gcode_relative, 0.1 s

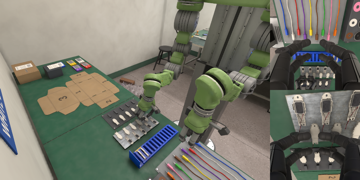R 458 -123 23, 0 -15 -99, 100 -3 0, 13, tips 19 -14 131, 18 14 130, -18 15 130, -18 -13 131. L 505 172 162, 0 0 -100, 100 0 0, 18, tips 18 17 147, 18 -17 146, -18 -17 146, -18 17 146. Base. Camera 897 277 636, -55 -60 -59, -75 66 2

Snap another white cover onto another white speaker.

T1 G91 G1 X0.1 Y-0.6 Z-0.4 A-0.2 B-0.2 C-0.1 S5.6
T1 M100 (thumb) 0.0 1.0 0.0
T1 M100 (index) 0.0 -1.4 0.0
T1 M100 (middle) 0.0 -1.1 0.0
T1 M100 (ring) 0.0 1.5 0.0
T2 G91 G1 X0.0 Y0.0 Z0.0 A0.0 B0.0 C0.0 S18.3
